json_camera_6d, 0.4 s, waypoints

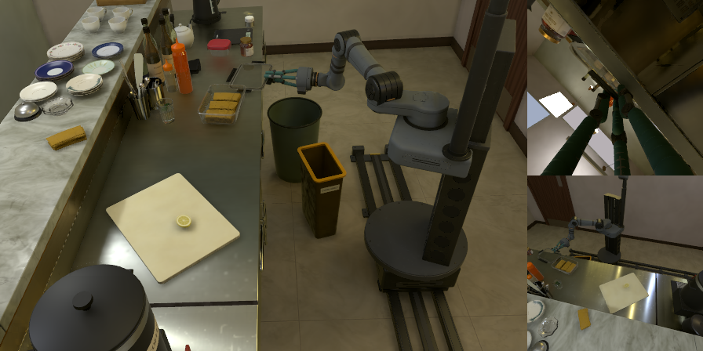R 19 -445 2047, -97 -11 20, 5 74 67, 16. Base. Camera 1807, -5 -75 -66
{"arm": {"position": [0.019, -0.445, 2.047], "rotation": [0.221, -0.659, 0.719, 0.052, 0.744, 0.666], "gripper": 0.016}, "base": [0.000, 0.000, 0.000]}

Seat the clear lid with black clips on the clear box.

{"arm": {"position": [0.051, -0.455, 2.028], "rotation": [0.221, -0.691, 0.688, 0.061, 0.714, 0.697], "gripper": 0.000}, "base": [0.000, 0.000, 0.000]}
